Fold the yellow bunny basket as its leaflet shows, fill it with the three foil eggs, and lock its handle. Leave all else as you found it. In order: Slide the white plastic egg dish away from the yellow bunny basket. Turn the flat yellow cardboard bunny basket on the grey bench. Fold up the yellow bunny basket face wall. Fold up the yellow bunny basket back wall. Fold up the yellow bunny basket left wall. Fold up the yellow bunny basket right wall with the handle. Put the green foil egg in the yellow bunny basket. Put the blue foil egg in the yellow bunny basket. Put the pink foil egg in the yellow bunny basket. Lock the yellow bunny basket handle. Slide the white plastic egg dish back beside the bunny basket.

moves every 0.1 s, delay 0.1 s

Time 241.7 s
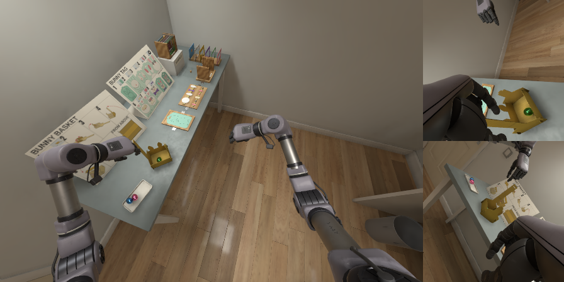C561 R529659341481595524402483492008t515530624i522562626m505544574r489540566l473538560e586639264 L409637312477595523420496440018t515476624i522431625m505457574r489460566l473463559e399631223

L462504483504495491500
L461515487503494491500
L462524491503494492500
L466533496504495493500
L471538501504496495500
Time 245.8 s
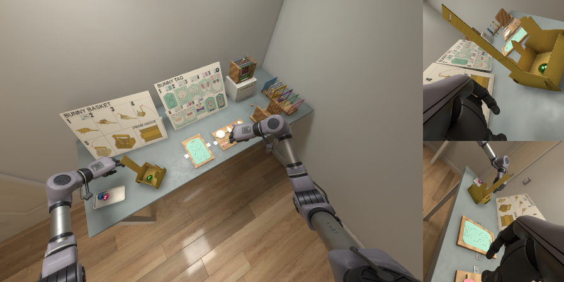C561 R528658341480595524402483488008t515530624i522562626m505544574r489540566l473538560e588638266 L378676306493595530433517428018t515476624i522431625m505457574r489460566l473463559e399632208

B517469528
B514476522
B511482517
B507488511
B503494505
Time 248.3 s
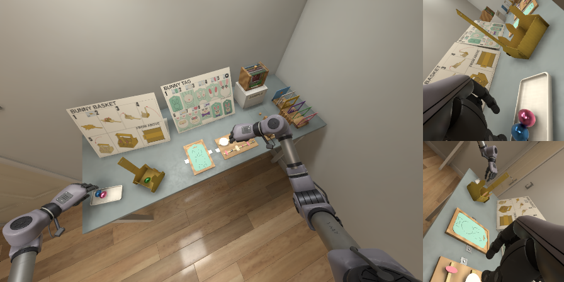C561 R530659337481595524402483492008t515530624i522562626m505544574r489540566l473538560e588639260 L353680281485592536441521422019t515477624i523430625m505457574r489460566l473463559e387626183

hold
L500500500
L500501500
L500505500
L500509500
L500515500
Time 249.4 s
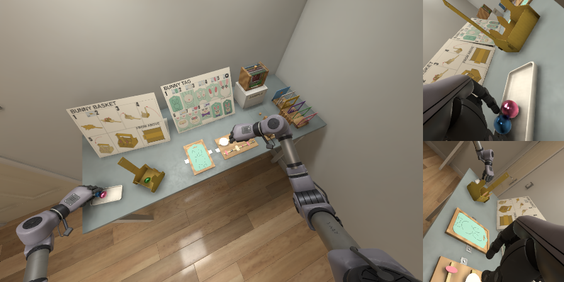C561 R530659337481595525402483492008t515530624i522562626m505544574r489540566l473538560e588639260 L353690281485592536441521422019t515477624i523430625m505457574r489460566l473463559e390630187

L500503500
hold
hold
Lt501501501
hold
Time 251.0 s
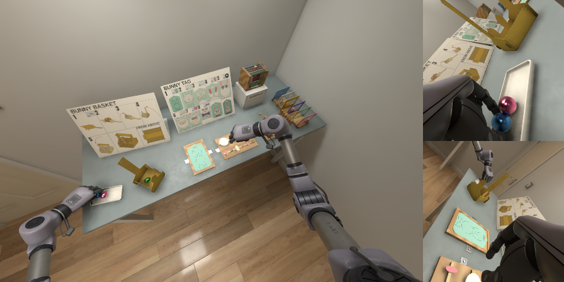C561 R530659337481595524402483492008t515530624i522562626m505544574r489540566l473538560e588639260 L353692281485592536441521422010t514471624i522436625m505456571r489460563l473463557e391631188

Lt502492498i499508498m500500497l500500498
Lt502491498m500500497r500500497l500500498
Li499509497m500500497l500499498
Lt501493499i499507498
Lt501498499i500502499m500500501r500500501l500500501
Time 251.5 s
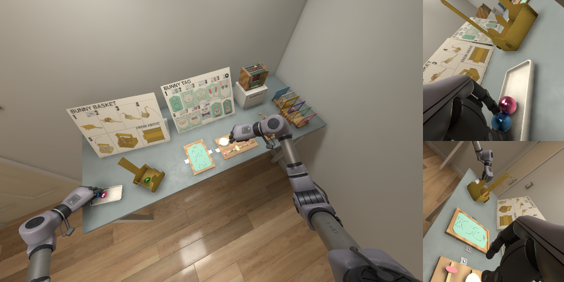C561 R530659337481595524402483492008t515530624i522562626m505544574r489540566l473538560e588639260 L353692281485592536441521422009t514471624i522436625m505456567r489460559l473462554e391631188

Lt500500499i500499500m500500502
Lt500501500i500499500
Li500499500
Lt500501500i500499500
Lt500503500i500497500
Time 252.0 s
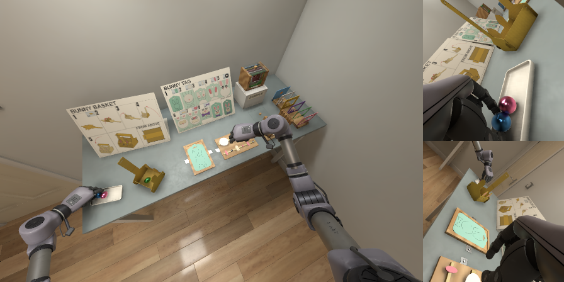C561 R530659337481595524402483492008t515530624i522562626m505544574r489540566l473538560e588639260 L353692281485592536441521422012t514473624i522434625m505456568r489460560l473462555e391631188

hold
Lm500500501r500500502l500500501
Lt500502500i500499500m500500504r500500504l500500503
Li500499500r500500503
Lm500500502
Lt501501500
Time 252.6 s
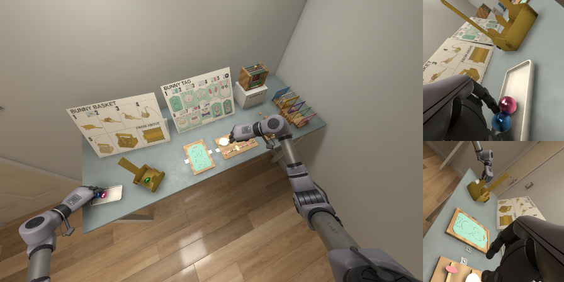C561 R530659337481595525402483492008t515530624i522562626m505544574r489540566l473538560e588639260 L353691281485592536441521422018t515476624i522431625m505456572r489460563l473462558e391631188

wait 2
L501501498
L503501497
L503501497t500501501
L502501497
Lt501501501
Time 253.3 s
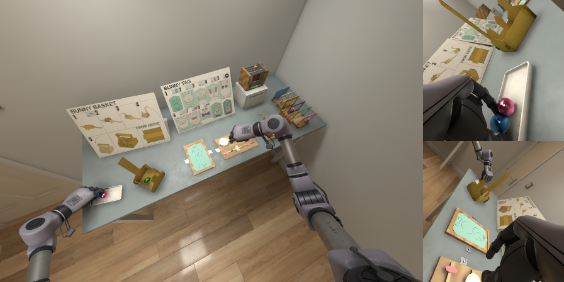C561 R530659337481595525402483492008t515530624i522562626m505544574r489540566l473538560e588639260 L354692280484592536441521422017t514476624i522431625m505456572r489460563l473462558e391631186

L501501499
hold
Lt502502500
Lt502499500m500500503r500500503l500500502
Lt501495500i499504500
Lt501496500m500500502r500500502
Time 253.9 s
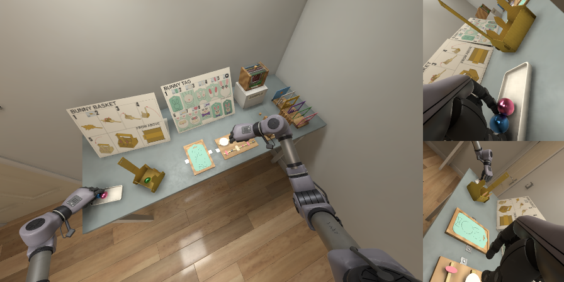C561 R530659337481595525402483492008t515530624i522562626m505544574r489540566l473538560e588639260 L354691279484592536441521422017t514475624i522431625m505457573r489460565l473462559e391631185

Lt501496500i500504500
Lt501500500i500501500
Lt501496499i500504499m500500499r500500499l500500499
Lt501491498i499508498m500500497r500500497l500500497
Lt501489497i499510497
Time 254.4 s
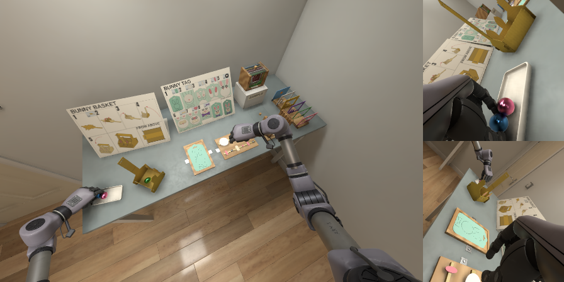C561 R530659337481595524402483492008t515530624i522562626m505544574r489540566l473538560e588639260 L354692279485592536441521422011t514472624i522434625m505456573r489460565l473462558e391631186

Lm500500497r500500497l500500497
Lt502493498i500507498m500500497r500500497l500500498
Lt502497499i500504499m500500497l500500498
Lt502497500m500500497r500500497l500499498
Lm500500497r500499498
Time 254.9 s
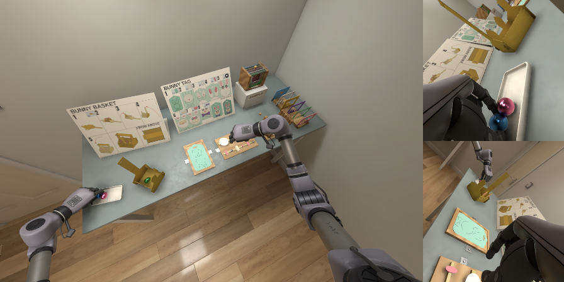C561 R530659337481595525402483492008t515530624i522562626m505544574r489540566l473538560e588639260 L354692279485592536441521422011t515471624i522435625m505456568r489460560l473462555e391631186

L500499500
L500494500
L501486499
L503475494
L507467490500501501500t500495499i500503499m500500501
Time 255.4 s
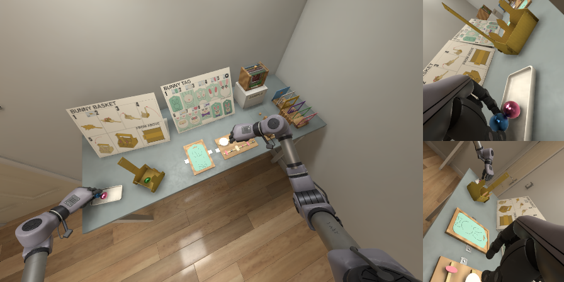C561 R530659337481595524402483492008t515530624i522562626m505544574r489540566l473538560e588639260 L355685278484592536441521422011t515472624i522435625m505456566r488459559l473461554e389627181

L513463489501504501500i500504499
L519461490501507501500t500493498i500505499m500499500
L526464493501510502500t500493498i499507498m500499498r500499499l500499499
L531468497501512503500t501492498i500508498r500499498l500499498
L535472501501513503500t501491498i499510498m500500497r500499498
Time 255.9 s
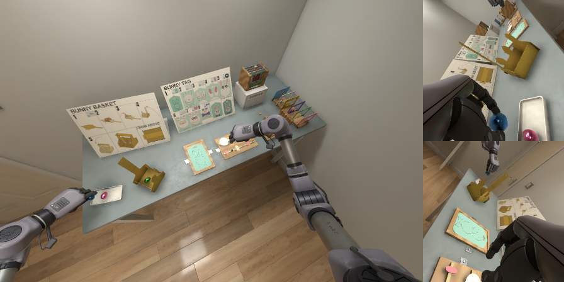C561 R530659337481595524402483492008t515530624i522562626m505544574r489540566l473538560e588639260 L367665274485591539430519431011t514470624i522435625m505455565r488458558l472461553e379611167

L538476505502514503500t501490497i499510497r500499498l500499498
L539481508502514503500
L541485511502515503500t502491498i499509497m500499499
L542490515502516503500t502490498i499510497
L541495517501516504500
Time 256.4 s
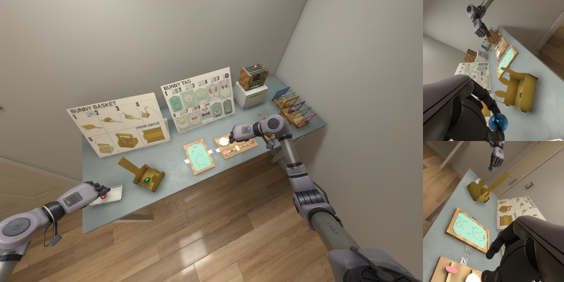C561 R530659337481595525402483492008t515530624i522562626m505544574r489540566l473538560e588639260 L389656279491588546413515454010t514470624i522435625m505455563r488457556l472460551e380613170

L541499520501516504500t502489497
L539504523501515504500
L537510526501515503500
L534516528501514503500
L527524529501511503500
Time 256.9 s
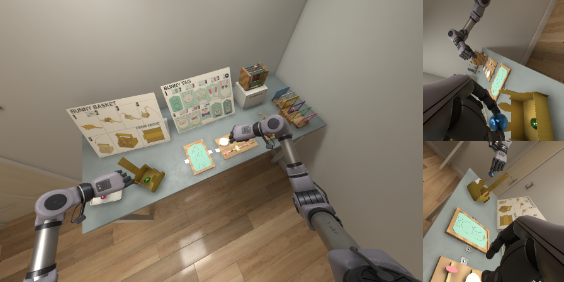C561 R530659337482595525402483492008t515530624i522562626m505544574r489540566l473538560e588639260 L410659291498587550402509481010t514470624i522435625m505455563r488457556l472460551e396635191

L519529529501508502500
L509526523
L503522517
L500513508
hold
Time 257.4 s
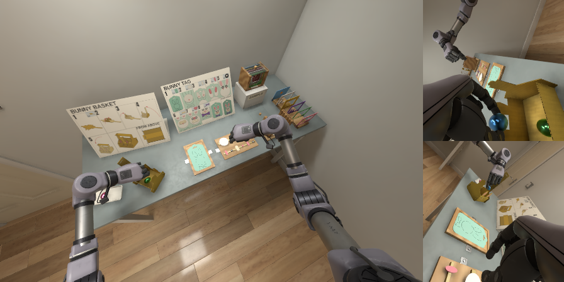C561 R530659337481595525402483492008t515530624i522562626m505544574r489540566l473538560e588639260 L416672303500586550401507488010t514470624i522435625m505455563r488457556l472460551e408642203

Lt502491498i499509498
Lt502495499i499506499
L500501500t502496499i499505499m500501502r500501501l500501501
L500506500m500501503r500501502l500501502
L500513500500501500500
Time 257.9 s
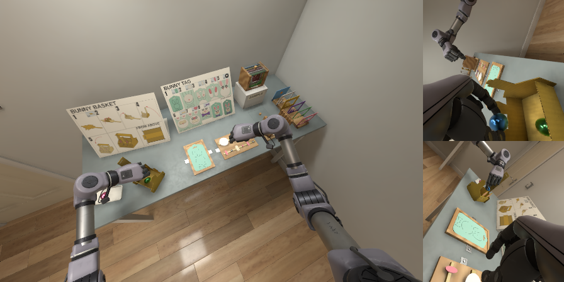C561 R530659337481595524402483492008t515530624i522562626m505544574r489540566l473538560e588639260 L416673302500586550401507488011t515471624i522435626m505456564r488458557l472460552e408642203

L500522499m500500502r500500502
L500528499
L500528499
L500525500
L500517500
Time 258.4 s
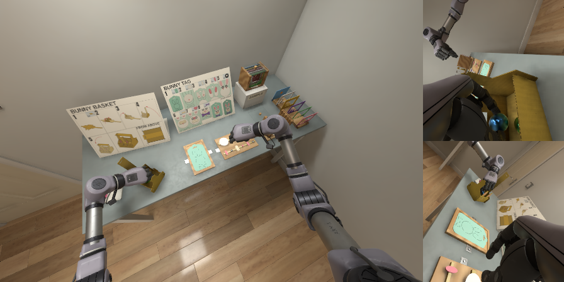C561 R530659337481595525402483492008t515530624i522562626m505544574r489540566l473538560e588639260 L416687302501586551401508489011t515471624i522435626m505456566r488458559l472461553e412644204

L499510500
L499505500
L500501500
hold
hold
Lt500498499i500503499
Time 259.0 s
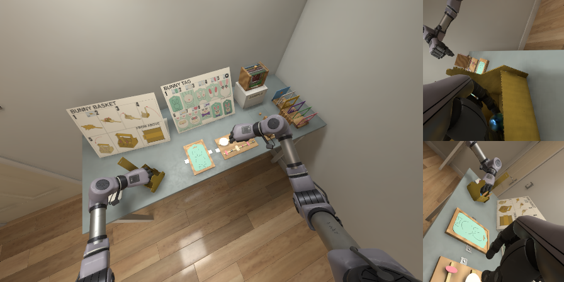C561 R530659337481595524402483492008t515530624i522562626m505544574r489540566l473538560e588639260 L416689302500586551401507489011t515471624i522435626m505456566r488458559l472461553e412645204

Lt501500500i500501500
Lt500501500i500499500
Li500499500
Lt500501500i500499500
Lt500501500i500498500
Lt500502500i500497500
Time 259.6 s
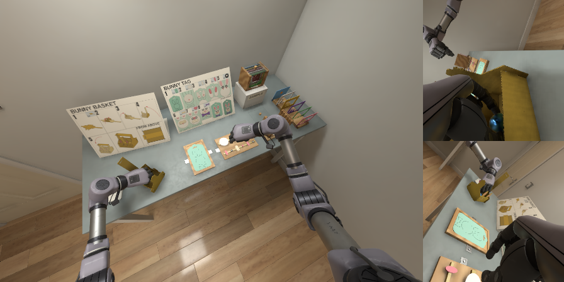C561 R530659337481595524402483492008t515530624i522562626m505544574r489540566l473538560e588639260 L416689302500586551401507489014t515473624i522433626m505456566r488458559l472461553e412645204

Lt500502500i500498500m500500501r500500501l500500501
Lt500502500m500501504r500501504l500501504
Lt500502500m500501505r500501505l500501504
Lm500500505r500501504l500501504
Lm500500504r500501503l500501503
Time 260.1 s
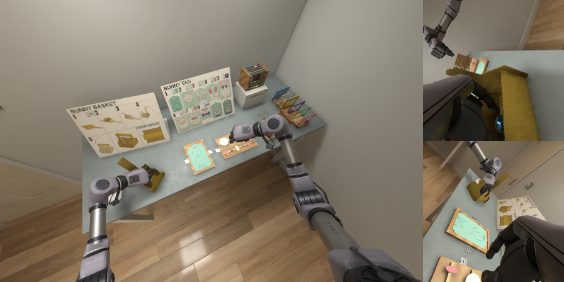C561 R530659337481595524402483492008t515530624i522562626m505544574r489540566l473538560e588639260 L416689302500586551401507489017t515476624i522431626m505457571r489459563l473461557e412645204

hold
hold
L500490500
L500479500
L500469501
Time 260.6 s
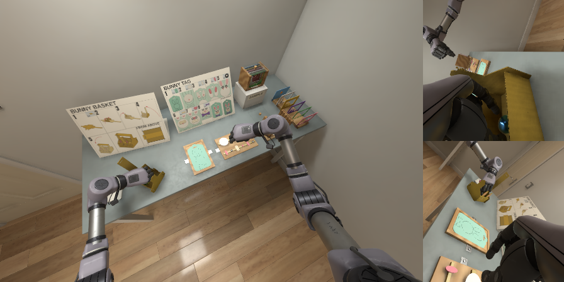C561 R530659337481595524402483492008t515530624i522562626m505544574r489540566l473538560e588639260 L416685302500586551401507488017t515476624i522431626m505457574r489460566l473462559e411644203

L500462500
L500460495
L499462488
L494467479499500500500
L488473472499499501500
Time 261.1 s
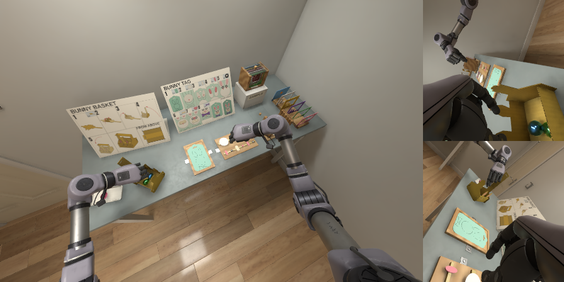C561 R530659337481595524402483492008t515530624i522562626m505544574r489540566l473538560e588639260 L415666299500586550401507488017t515476624i522431626m505457574r489460566l473462559e405641201

L480479470
L474485471499500501500
L469491473499499502500
L464495474499499502500
L460500476499499502500
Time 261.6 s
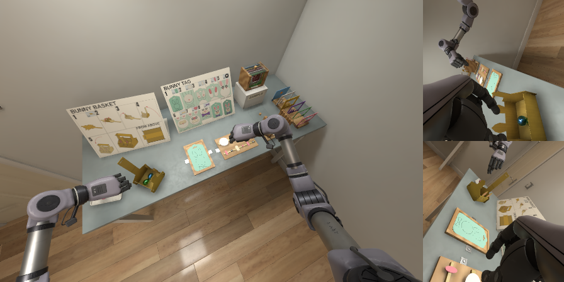C561 R530659337481595524402483492008t515530624i522562626m505544574r489540566l473538560e588639260 L399657281496587549401503486017t515476624i522431626m505457574r489460566l473462559e386625181

L459504480499499502500
L460509484499499502500
L459513486499499503500
L461517491499499503500
L462522495499499502500
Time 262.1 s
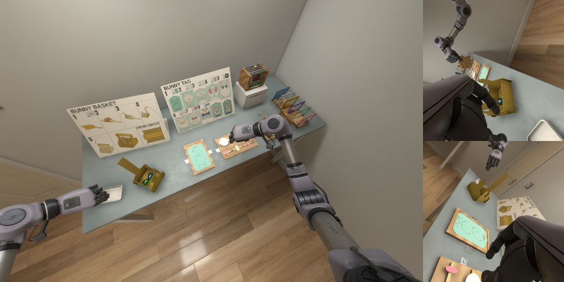C561 R530659337481595524402483492008t515530624i522562626m505544574r489540566l473538560e588639260 L376663273491588547401499485018t515476624i522431626m505457574r489460566l473462559e380616176

L468526501499499502500
L473528506
L480527510
L487525511499500501500
L493519509
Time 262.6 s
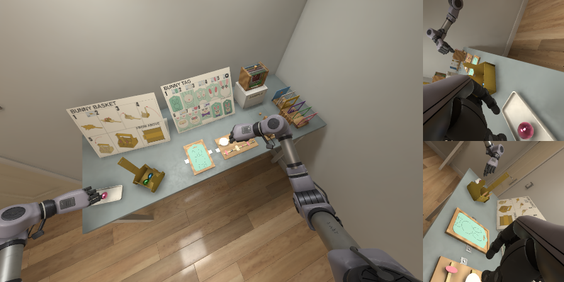C561 R530659337481595525402483492008t515530624i522562626m505544574r489540566l473538560e588639260 L363677276490588546401497484018t515476624i522431626m505457574r489460566l473462559e385624189

L497513507
L499506504
hold
hold
hold
L500505500t500503500i500498500
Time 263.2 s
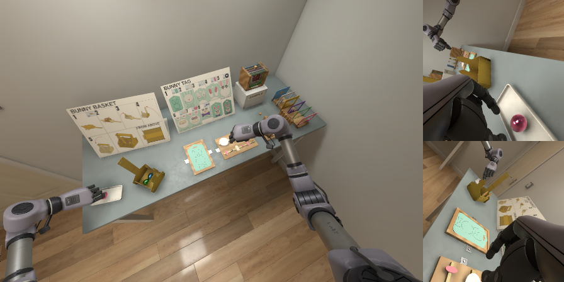C561 R530659337481595524402483492008t515530624i522562626m505544574r489540566l473538560e588639260 L362680278490588546401497484018t515476624i522431626m505457574r489460566l473462559e386625193

L500510500
L500515500i500498500
L500518500
L500517500
L500515500
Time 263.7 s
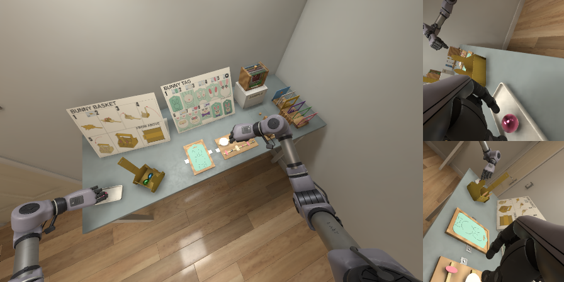C561 R530659337481595525402483492008t515530624i522562626m505544574r489540566l473538560e588639260 L362687278490588546401497484021t515479624i523429626m505457574r489460566l473462559e388627196

L500511500
L500507500
hold
L500501500
hold
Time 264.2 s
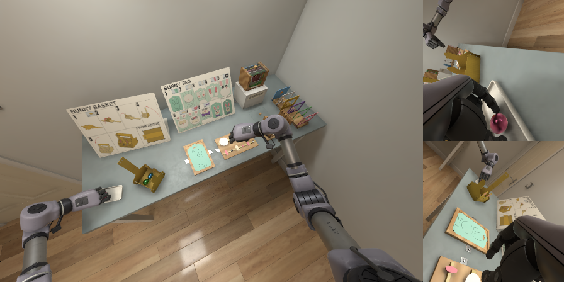C561 R530659337481595525402483492008t515530624i522562626m505544574r489540566l473538560e588639260 L362692278490588546401497484021t515479624i523429626m505457574r489460566l473462559e389628197

hold
hold
hold
hold
Lt501499500i500502500
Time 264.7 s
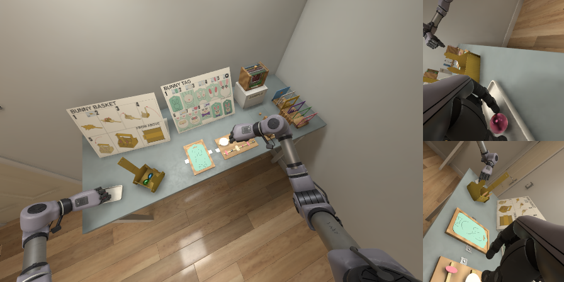C561 R530659337481595524402483492008t515530624i522562626m505544574r489540566l473538560e588639260 L362692278490588546401497484021t515479624i523429626m505457574r489460566l473462559e389628197

Lt500495500i499505500
hold
Li500506500
Lt500497501i499506500
Lt500497501i499506500
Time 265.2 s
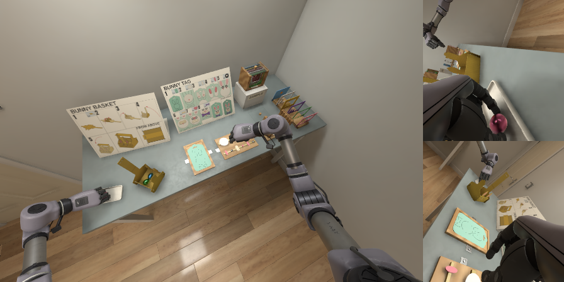C561 R530659337481595524402483492008t515530624i522562626m505544574r489540566l473538560e588639260 L362692278490588546401497484014t515474624i522434626m505457574r489460566l473462559e389628197

Lt500496500
Lt501496499i500505499
Lt501492498i499508497m500500498r500500498l500500499
Lt502489496i499513495m500500497r500500497l500500497
Lt501491497i499510496m500500497
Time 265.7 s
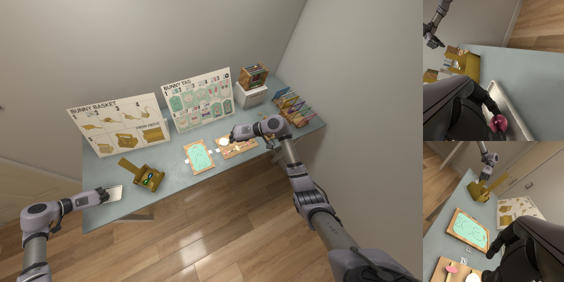C561 R530659337481595525402483492008t515530624i522562626m505544574r489540566l473538560e588639260 L362692278490588546401497484011t514473625i522437626m505456573r489460564l473462558e389628197

Lt501494498i499506498m500500497r500500497l500500498
Lt502495499i500504499m500500497r500500497l500500498
Lm500500497
Lm500500497r500499498l500499498
L500499500t501495499
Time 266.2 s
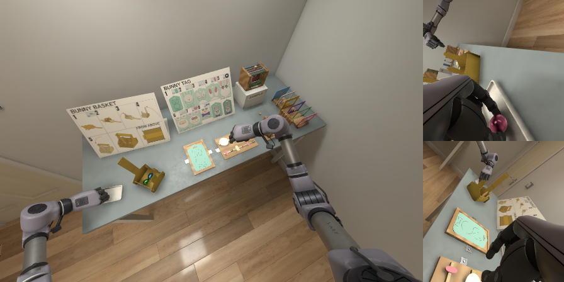C561 R530659337481595525402483492008t515530624i522562626m505544574r489540566l473538560e588639260 L362692278489588546401497484011t515473624i522437626m505456568r489460560l473462555e389628197

L500494500
L499486499
L495476494
L490467489499500500500
L489460485498498499500
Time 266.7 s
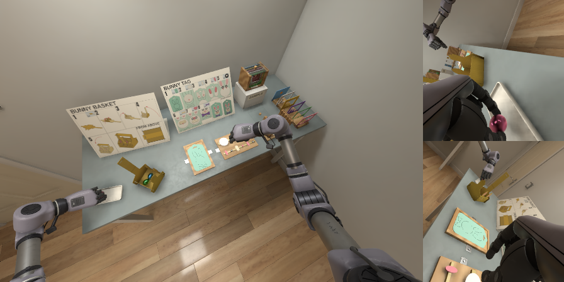C561 R530659337481595524402483492008t515530624i522562626m505544574r489540566l473538560e588639260 L360684276489588546401496484011t515473624i522437626m505456566r488459559l473461554e386624192

L492455483496497498500
L499456485494496497500t501493499i500507498
L507460489492494496500t500492499i499508498m500499499r500499499l500499499
L515465493492493497500t501491498m500499498r500499498l500499498
L521471496492492497500t501490498i499510497m500499498r500499498
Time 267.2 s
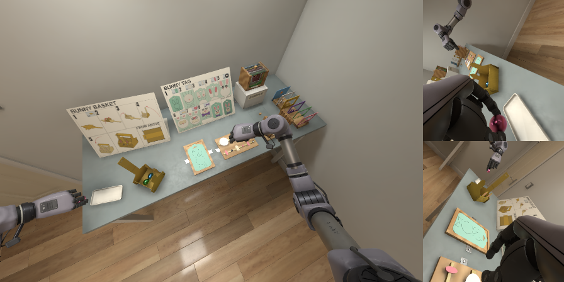C561 R530659337481595524402483492008t515530624i522562626m505544574r489540566l473538560e588639260 L360661269489593535403498476011t514472624i522437626m505456566r488458559l473461553e377611180

L525477499493492497500t502489497i499511496m500500498r500499498
L527482502494492497500l500499499
L529486504494491497500t502493499i499508498m500500499
L529490505495490498500t502492498i499508497
L531493507496490498500t502493499i499507498
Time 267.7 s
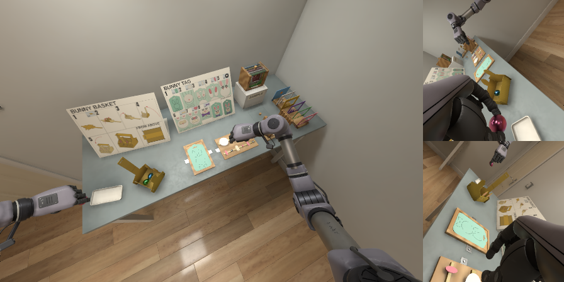C561 R530659337481595524402483492008t515530624i522562626m505544574r489540566l473538560e588639260 L374650268488597520408497460011t514472624i522437626m505455563r488457556l472460551e374605176

L533494509496490498500t502496499i500505498
L533497511497489498500i500505499m500500502r500501501l500501501
L534501512497488497500t502495499r500501502l500501502
L534504514498488497500t501495499m500501503
L536507517499488497500
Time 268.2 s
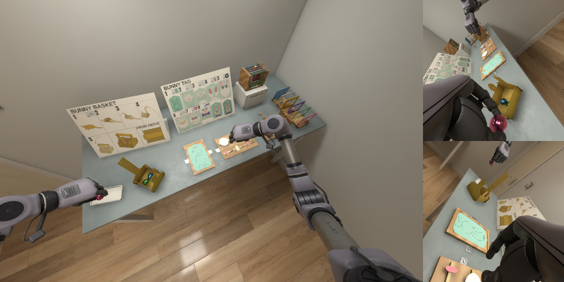C561 R530659337481595524402483492008t515530624i522562626m505544574r489540566l473538560e588639260 L393649273488599511419497442012t515473624i522437626m505455565r488458558l472460553e379614180

L537512520499488497500
L537516522500487497500
L534520525500488497500t501494499i500506498r500500501
L530525527501490497500t501493499i499507498m500499499
L526530529501493498500t501494499i500506498
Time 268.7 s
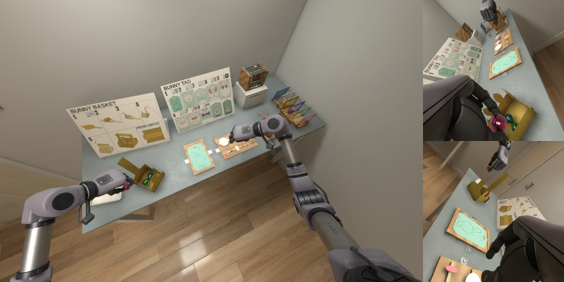C561 R530659337481595524402483492008t515530624i522562626m505544574r489540566l473538560e587639260 L412658285492599507434500425011t515473624i522437626m505456566r488458559l472460553e396636191

L520533528501496499500t501493498i499507498r500500499
L514529525t501492498i499508497m500500499r500500498l500500499
L508522518500499500500t501491498i499509497m500500498
L503513510t502490498i499510497r500499498l500499498
Lt502489498i499511497m500500498
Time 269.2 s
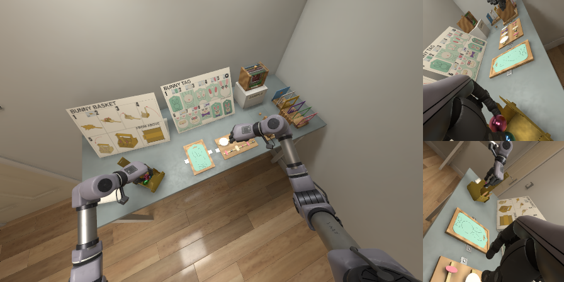C561 R530659337481595525402483492008t515530624i522562626m505544574r489540566l473538560e588639260 L421672297493600507439501421011t514472624i522438625m505455565r488458557l472460552e411644200

Lt502491498i499509497
Lt502495499i500506498
L500501500t502496499i500504499m500500501r500501501l500501501
L499506500m500500503r500501502l500501502
L499513500
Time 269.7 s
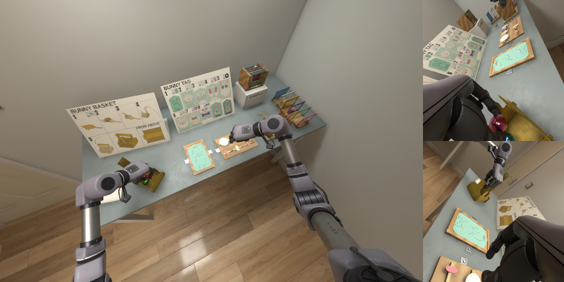C561 R530659337481595524402483492008t515530624i522562626m505544574r489540566l473538560e588639260 L421673298493599507439502421012t515473624i522437626m505455563r488458557l472460552e412645201

L500521499r500501502
L500527499
L500527500
L500524500
L500518500t500496499m500501501l500501501
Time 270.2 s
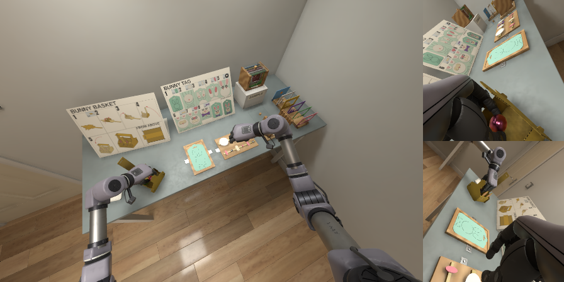C561 R530659337481595524402483492008t515530624i522562626m505544574r489540566l473538560e588639260 L421686298493599507439501421012t515472624i522437626m505455566r488459559l472460553e416647199

L500512500
L500505500
hold
hold
hold
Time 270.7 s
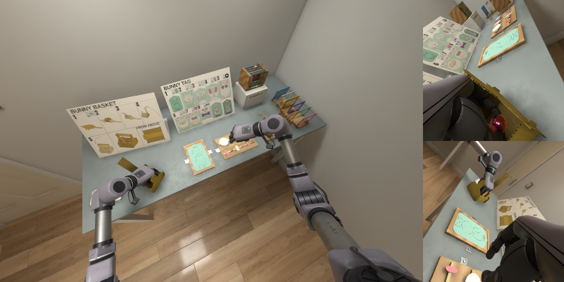C561 R530659337481595524402483492008t515530624i522562626m505544574r489540566l473538560e588639260 L421690298493599507439502421011t514473624i522437626m505456567r488459559l473461554e417648199

Lt501498499i500503499
Lt500499500i500501500
Lt500501500i500499500
Li500499500
Lt500501500i500499500
Lt500501500i500499500
